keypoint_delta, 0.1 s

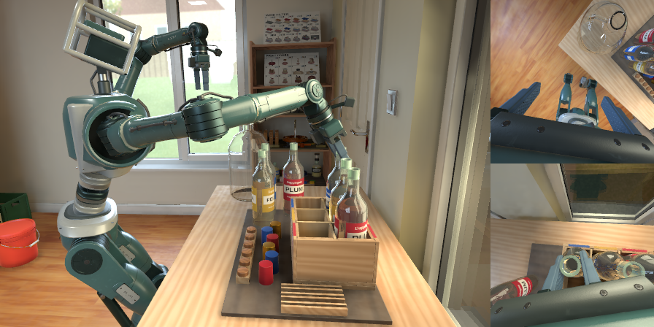R 263 235 892, 49 86 9, 19 0 -98, 28. L -175 49 1354, 0 100 0, 38 0 -92, 110. Base. Camera 509, -1 26 96, 100 3 0

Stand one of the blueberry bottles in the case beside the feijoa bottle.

R498507500506500473496500528 L498499501501501499501501499 B500500500
